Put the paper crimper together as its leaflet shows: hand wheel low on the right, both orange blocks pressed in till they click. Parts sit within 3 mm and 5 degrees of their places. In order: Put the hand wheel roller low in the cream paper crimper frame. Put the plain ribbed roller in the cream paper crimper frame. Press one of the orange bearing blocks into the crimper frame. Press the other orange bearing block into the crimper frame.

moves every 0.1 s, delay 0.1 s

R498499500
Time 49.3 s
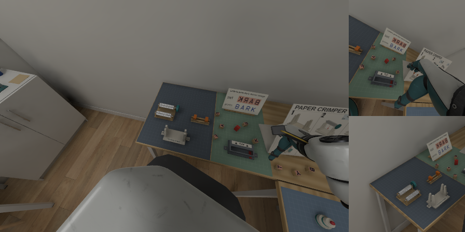C556 R593604290500600500553500585096t515488623i521606624m504606625r487607622l472604602e608496222 E532557

B499502502
B497507506
R498498501 B494514512
B490522519
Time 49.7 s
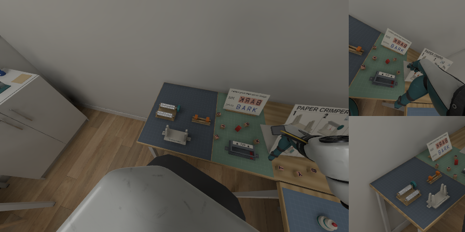C556 R592604290499600500553500585096t515488623i521606624m504606625r487607622l472604602e608496222 E532557

B487529525
B484534530
B481540536
B479544540
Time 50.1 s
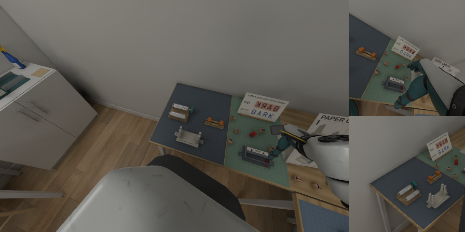C556 R592604290500600500553500585096t515488623i521606624m504606625r487607622l472604602e609495221 E532557

B477548543
B476550545
B474552547
B474553548
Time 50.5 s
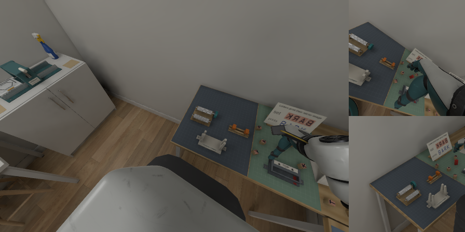C556 R593604290500600500553500585096t515488623i521606624m504606625r487607622l472604602e610496219 E532557

B474553548
B475552547
B476549544
B478547542
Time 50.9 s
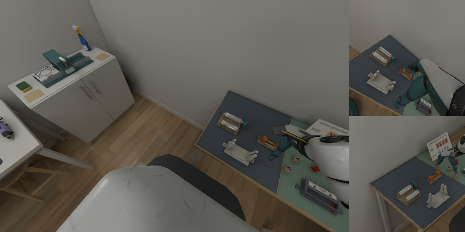C556 R593604289500600500553500585096t515488623i521606624m504606625r487607622l472604602e612496219 E532557

B480542538
B482538534
B485532529
B488526523
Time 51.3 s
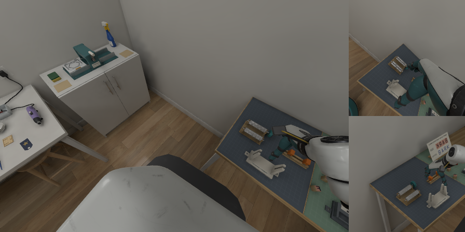C556 R594604289500600500553500585096t515488623i521606624m504606625r487607622l472604602e611496219 E532557

B491519517
B495512511
hold
hold
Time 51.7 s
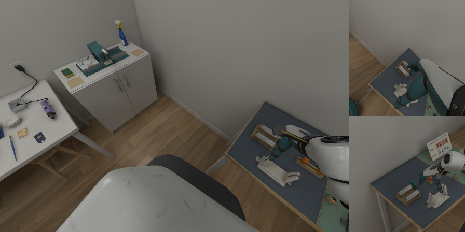C556 R594604289500600500553500585096t515488623i521606624m504606625r487607622l472604602e610496221 E532557

hold
hold
hold
hold
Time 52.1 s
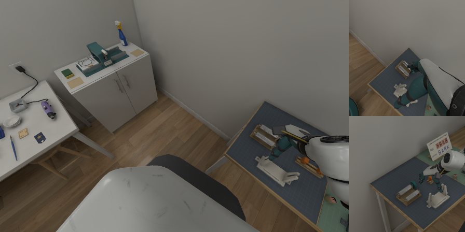C556 R593604290500600500553500585096t515488623i521606624m504606625r487607622l472604602e608496222 E532557

E493498
R499499500 E473494
E443487
E410479
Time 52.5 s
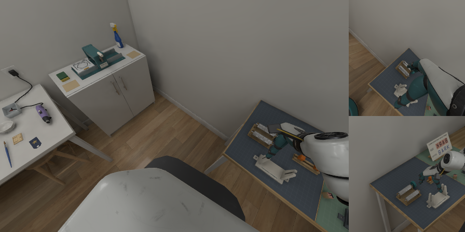C556 R590604294500600500548500588096t515488623i521606624m504606625r487607622l472604602e609496228 E529556

E382472
E361466
E349464
E349464
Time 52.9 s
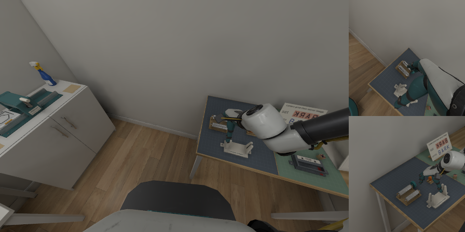C549 R548607327500600500500500600096t515488623i521606624m504606625r487607622l472604602e597499278 E500549

E360467
E382472
E413479
E448488
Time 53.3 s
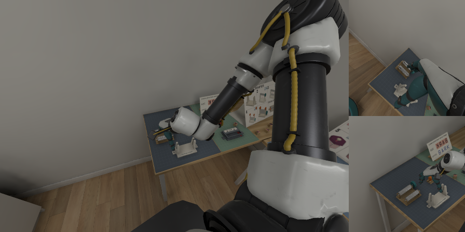C541 R485610334500600500445500583096t515488623i521606624m504606625r487607622l472604602e554502320 E467541

hold
hold
hold
hold
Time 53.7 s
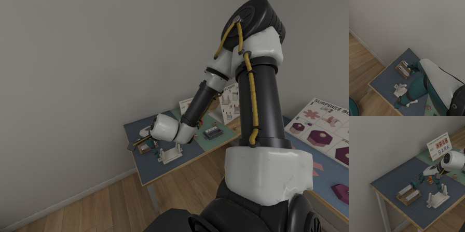C539 R472610331500600500434500575096t515488623i521606624m504606625r487607622l472604602e541503326 E459539

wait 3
Rr500499500
Ri501500500m501500500r500480501l501492504
Ri502500500m502500500r501448487l503463506
Ri502500500r502437457l507439486
Rr502458447l506447460
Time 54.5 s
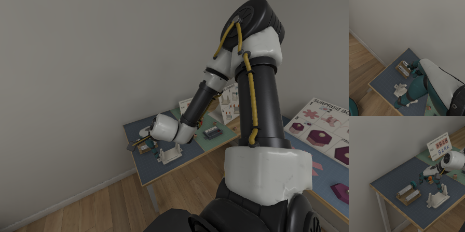C539 R472610331500600500434500575096t515488623i522605624m505606625r488567616l474579609e541503326 E459539

Rr502486461l505473456
Rr501499487l501496474
Rr500500498l500500491
Rr500500498
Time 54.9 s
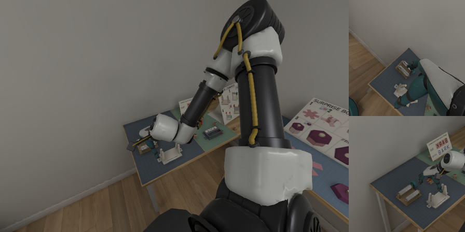C539 R472610331500600500434500575096t515488623i523606624m506606625r490540569l479538564e541503326 E459539

Rl500500498
R499498501l500500498
R499497503501500501500r500500498
R499496505l500500498
R499495507502499501500
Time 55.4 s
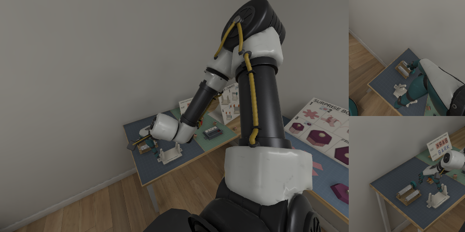C539 R472610332499600500434499575096t515488623i523606624m506606625r490540567l479538561e542503326 E459539

R499494509502499502500l500501499
R500494510502499502500
R501493512503500503500
R501492514504500503500
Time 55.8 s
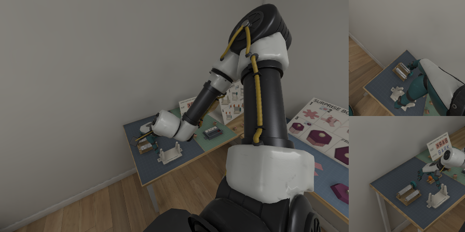C539 R472608336497600503433496575096t515488623i523606624m506606625r490540566l478539560e547505326 E459539

R502492517504499503500
R502492518504499503500
R504491519504499503500
R505491521505500503500
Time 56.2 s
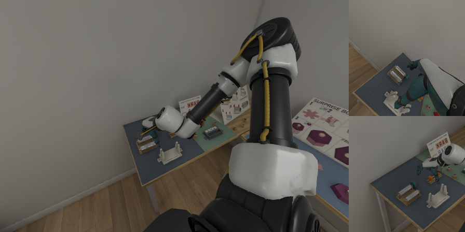C539 R472605344492599508433489574096t515488623i523606624m506606625r490540566l478539560e556511327 E459539

R507492522505500503500
R508492523506500503500
R510493524506500503500
R512494525506500503500
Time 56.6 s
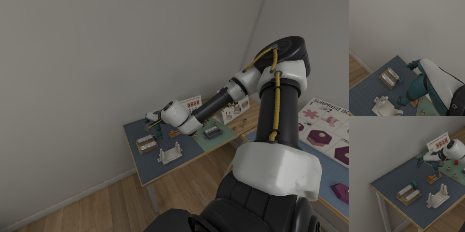C539 R475602354488598515434481572096t515488623i523606624m506606625r490540566l478539560e568519326 E459539

R513496524506501503500
R515497525507502502500
R516499525507502502500
R517502524506501502500
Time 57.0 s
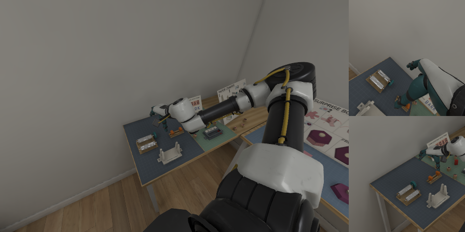C539 R481601365484596524435472571096t515488623i523606624m506606625r490540566l478539560e579533323 E459539

R518504522506502501500
R520507522506502501500
R520510520505502501500
R519514519505503500500
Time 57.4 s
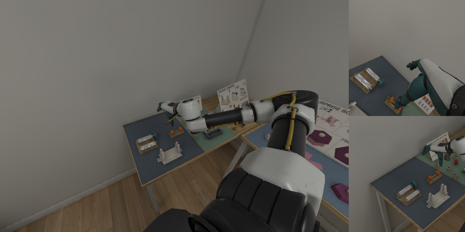C539 R489602376483593533438464569096t515488623i523606624m506606625r490540566l478539560e588551318 E459539

R518517516505503499500e506544483
R517521514504502499500e503552479
R516524512503502499500e499555477
R514525509503502499500e495549479
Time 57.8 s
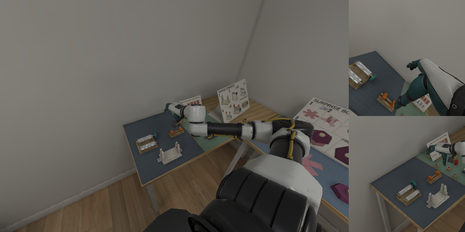C539 R498610383484591539440460569096t515488623i523606624m506606625r490540566l478539560e591571310 E459539

R510528506502502499500e491547478
R507531504502502498500
R505534501
R502532500501501498500
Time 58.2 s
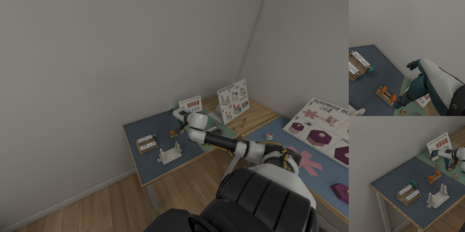C539 R503623387487590542441459570096t515488623i523606624m506606625r490540566l478539560e587593300 E459539

R501528504500504497500
R499519514499509498500
R497513520498513498500
R493510520497514498500
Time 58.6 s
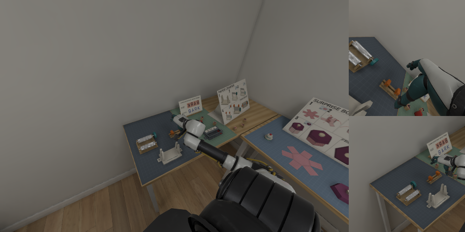C539 R504635390493590542445461574096t515488623i523606624m506606625r490540566l478539560e576609293 E459539

R487509516495513499500
R481508511494511499500
R476506506493509499500
R471505502493506499500
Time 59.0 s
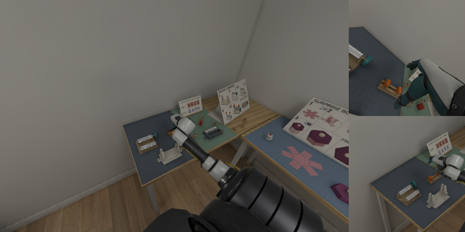C539 R500640396502593536459468585096t515488623i523606624m506606625r490540566l478539560e555620294 E459539

R467504499493504498500
R466504496493501496500
R465502493493499496500
R464501491494498496500
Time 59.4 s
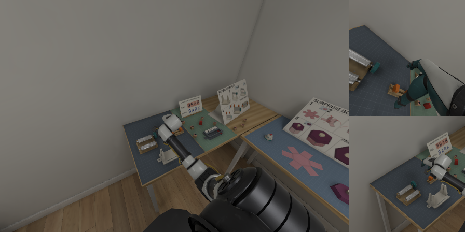C539 R487643396507596526463479591096t515488623i523606624m506606625r490540566l478539560e533623296 E459539

R465498490494497496500
R466496489495497496500
R468494488496497496500
R470494488496496497500
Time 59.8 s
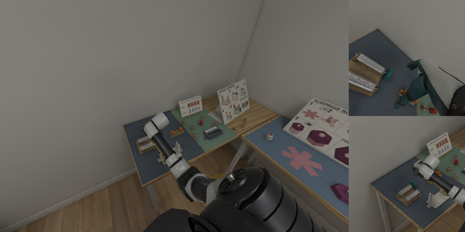C539 R473643392512598517459489591096t515488623i523606624m506606625r490540566l478539560e516621296 E459539

R473493489496496497500
R477492490497496497500
R479493490497496498500
R483493491498497499500
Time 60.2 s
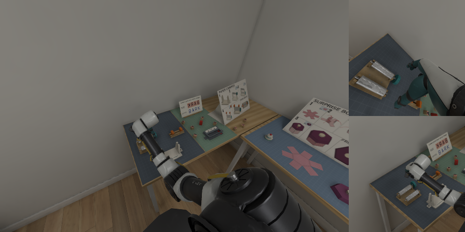C539 R461641388516598512454496589096t515488623i523606624m506606625r490540566l478539560e504618296 E459539

R487494493498498499500
R491495495499499499500
R494496496
hold
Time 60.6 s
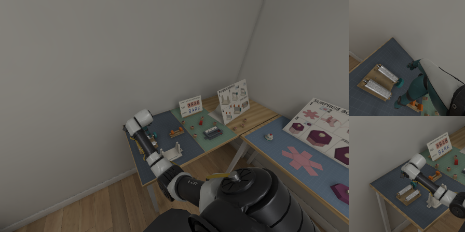C539 R456639385517598510451500587096t515488623i523606624m506606625r490540566l478539560e499616295 E459539

hold
hold
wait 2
R500497498
hold
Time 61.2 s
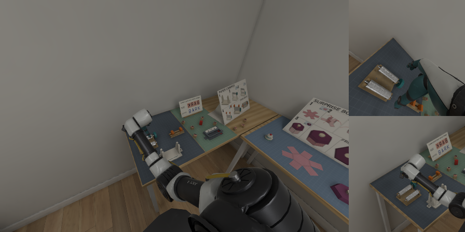C539 R455639385517598510451500587096t515488623i523606624m506606625r490540566l478539560e498616295 E459539

R500497498
hold
hold
R498504504t500503501i500496501m500496500
R496513509t500512501i500485501m500488500
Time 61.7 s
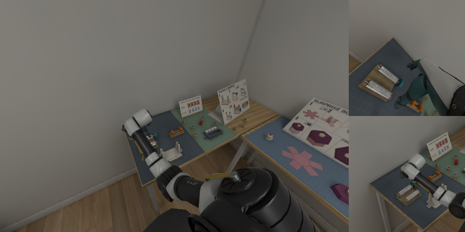C539 R455639385517598510451500587096t515488623i523605624m506606625r490540566l478539560e498616295 E459539

R493525516m500488500
R492535518t500513500i501489500m500488500
R494536515500501500500t500511500i501489500m500488500
R496531508t500513500i500488500m500488500
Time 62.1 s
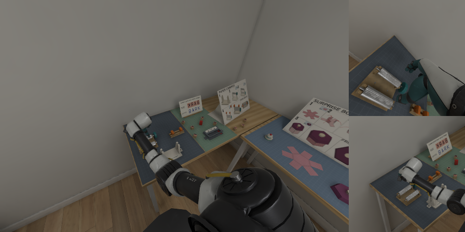C539 R452651392518598509451501587073t515502624i524589625m506592625r490540566l478539560e497613298 E459539

R498519503t500513500i500489500m500488500
R500511499t500505500i500499500m500498500
Rt501519497i499492499m500491498r500501498l501500498
Rt500503500i500498500m501496500r500501500l501500500
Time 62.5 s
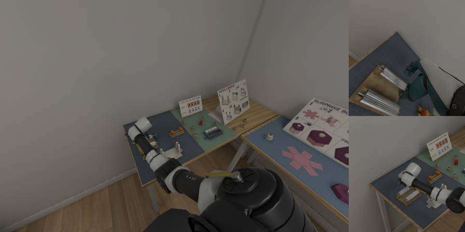C539 R451659393518598509451500587050t515515624i524579626m506581625r490540566l478539560e497612300 E459539

Rt500510499i499492499m500493499r500501500l500500499
Rt499494501i500502500m500500501r500500501l500500501
R500499499
R500503500
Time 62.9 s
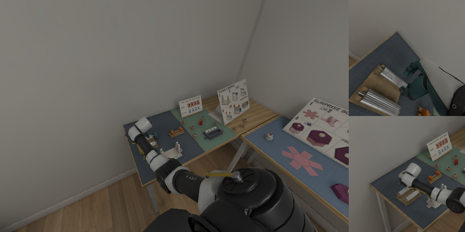C539 R451659393517598509451500587038t515522624i523574625m506575625r490540565l479539559e497612300 E459539

R500508500m500501500
R500512500
R499514499t500504500i500496500m500496500
R499512499t501506499i500498500m500497499
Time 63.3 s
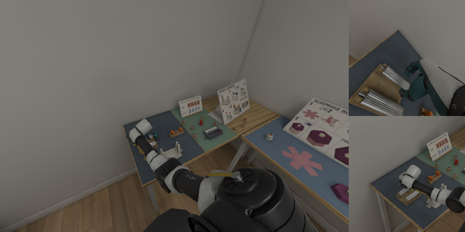C539 R451664394518598509451500587043t515518624i523576625m506576625r490540566l479539560e496612300 E459539

R500509498t500503500i500496500m500497500
R500503499t501507499m500497499l500500499
Rt500499500m500499500l500499500
Rt500506499i500497499m500497499r500500499l500500499
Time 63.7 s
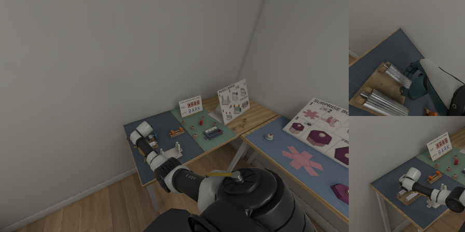C539 R451668394517598509451500587033t515524624i523572625m506571625r490540566l479539559e496611300 E459539

Rt500502501i501496500m500497501r500500501l500500501
Rt500502501m500497501
Rt500496501i500498501m500497501r500500501
Ri500496500m500495500
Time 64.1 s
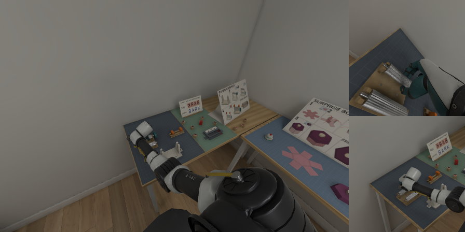C539 R451668394517598509451500587028t515525624i524568625m506568625r490540566l478539560e496611301 E459539

Ri500496500m500495500
Ri500495500m500499500
Rt500502500i499500500m500499500
Rt500509498i499498499m500497498r500500499l501500499
Rt501516496i499494498m500493497r500500497l501500497
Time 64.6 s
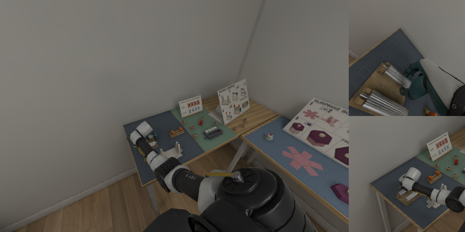C539 R451668394517598510451500587028t515522625i524565626m506566626r490540566l478539560e496611300 E459539

Rt502522494i499490497m500489496
Rt502521494i499489497m500489496r500500497l501500497
Rt502521494m499488496r500500497l501500497
Ri498489497m499488495r500500497
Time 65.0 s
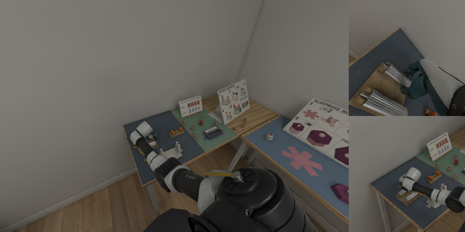C539 R451668394517598509451500587023t515527624i524565625m507565625r490540563l479539557e496611300 E459539

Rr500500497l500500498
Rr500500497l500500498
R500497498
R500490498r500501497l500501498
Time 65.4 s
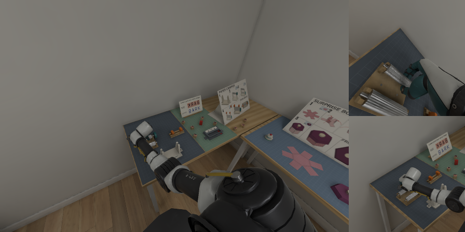C539 R451668394517598509451500587023t515527624i523564625m506564625r491540559l479539554e496611300 E459539

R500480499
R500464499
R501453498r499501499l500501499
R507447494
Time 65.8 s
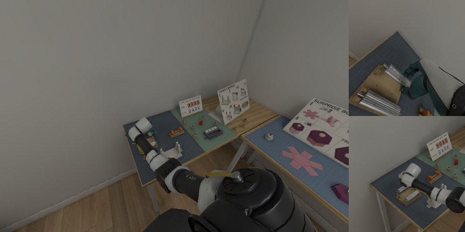C539 R451658394517598510451500587023t515527624i523564625m506564625r491541557l479540552e497612300 E459539

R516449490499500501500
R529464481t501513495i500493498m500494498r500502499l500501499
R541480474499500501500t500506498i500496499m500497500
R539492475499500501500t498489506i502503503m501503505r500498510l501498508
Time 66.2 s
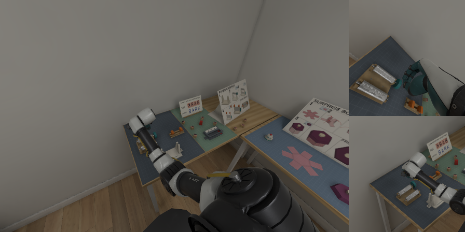C539 R460640388516598509451499587000t517545619i522555623m506553621r490542556l478542551e501615299 E459539

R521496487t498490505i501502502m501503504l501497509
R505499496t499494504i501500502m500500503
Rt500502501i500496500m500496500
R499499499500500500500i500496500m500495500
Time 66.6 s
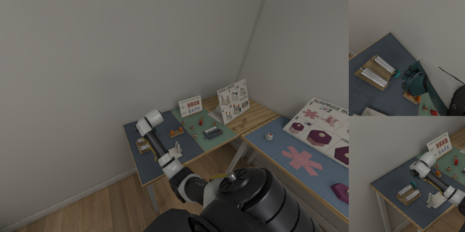C539 R467639384515599509451499587004t515537624i524557625m506554625r490540566l479539559e510620295 E459539

Rt500501500i500498500m500502500
R497500501t500485500i500516500m500518500
R491503504t500478500i500521500m500524500
R481510509500500499500i500519500m500519500
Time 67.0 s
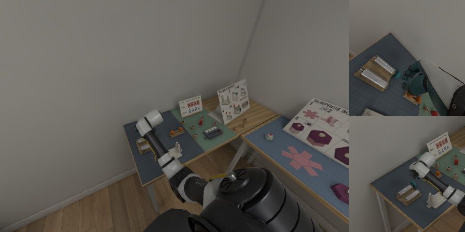C539 R467640385515599509451499587015t515532624i524561626m506562625r490540566l479539560e510620295 E459539

R472516515i500510500
R469524517501500498500m500503500
R471529516
R479530510501500499500
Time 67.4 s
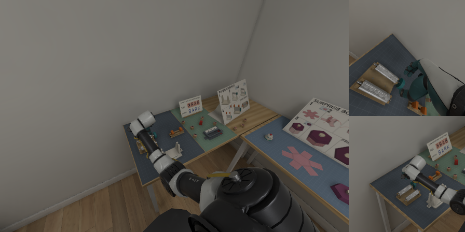C539 R456649391517598509451501587044t515518624i524576626m506576625r490540566l479539560e501615298 E459539

R488526505
R495519501
R499509499
R500503499
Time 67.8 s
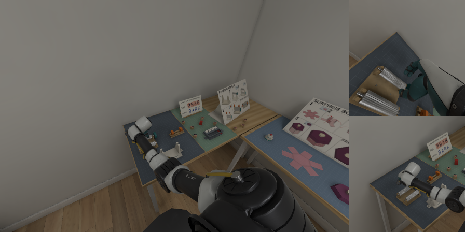C539 R451659394518598509451501587044t515517624i524576626m506576625r490540566l479539560e496611300 E459539

hold
hold
hold
R500502498501501500500
R501508497
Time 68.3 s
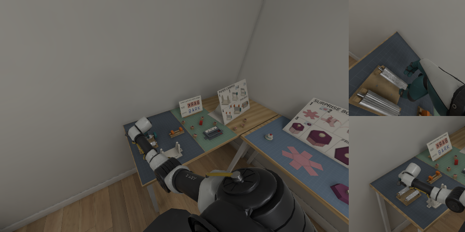C539 R451660394517598509451500587044t515517624i524576626m506576625r490540566l479539560e496611300 E459539

R501513497
R500513499t500504500i500496500m500496500
R500511499t500507500i500497500m500497500r500500499l500500499
R500508499t500504500i500497500m500497500r500501500l500501500
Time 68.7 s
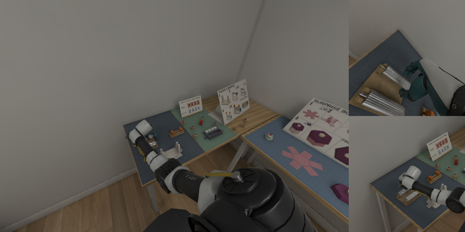C539 R451665394517598510452500588043t515518624i524575626m506575625r490540566l479539560e496612300 E459539

R500504498t500507499i500496499m500497499r500500499l500500499
Rt500499500i500499500m500499500r500500501l500500501
hold
R500498499t500502501i500496501m500496501
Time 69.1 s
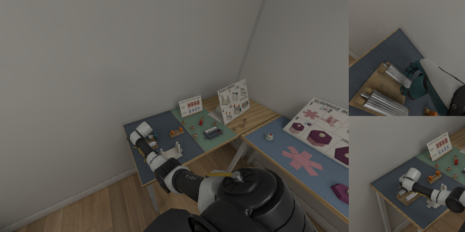C539 R451668394517598510452500588033t515524624i524571625m506572625r490540566l479539560e496611300 E459539

Ri500495500
Rt500505500i500494500m500495500
Rt500506500i500493500m500494500
Rt500501500i500499500m500494500
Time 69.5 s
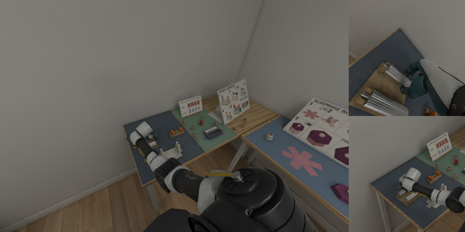C539 R451668394517598510452500588026t515526625i524567626m506567626r490540567l479539560e496611300 E459539

Rt500508498i499496499m500497499r500500499l500500499
Rt501518494i499492497m499494496r500500497l501500497
Rt502525491i498489496m499491495
Rt502523492r500500497l501501497
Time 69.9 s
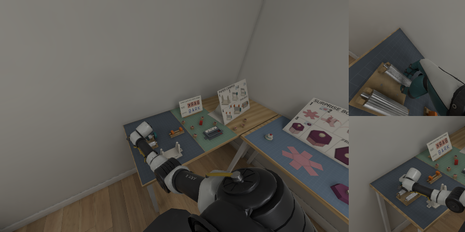C539 R451668394517598510452500588023t515528624i524566626m506566625r490540565l479539558e496611300 E459539

Rt502523493i498487496m500489496r500500497l501500497
Rr500500497
Rr500500497l500500498
hold
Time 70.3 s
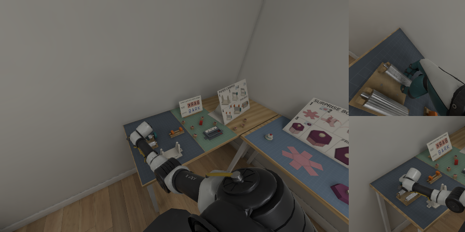C539 R451668394517598510452500588023t515528624i524565625m507566625r490540561l479539555e496611300 E459539

Rr500501497l500500498
hold
Rr500501497l500501498
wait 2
R500489499r500501499l500501499
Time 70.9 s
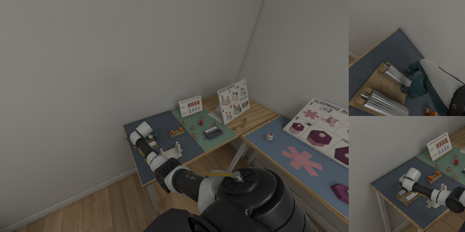C539 R451668394517598510452500588023t515528624i524565625m507566625r490541557l479540552e496611300 E459539

R500479499
R499464498
R501453497r499502499
R506446494
